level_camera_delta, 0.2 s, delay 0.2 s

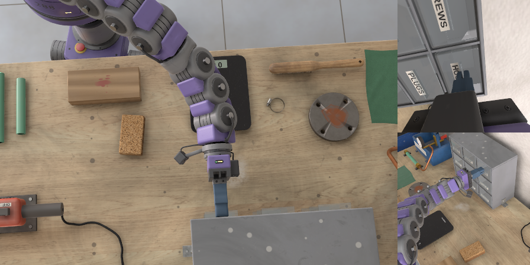R 57 1191 47, 6 0 -100, 0 -100 0, 3. Camera 2342, 0 98 19, 100 0 0

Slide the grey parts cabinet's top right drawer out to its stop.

R498500536500500499497
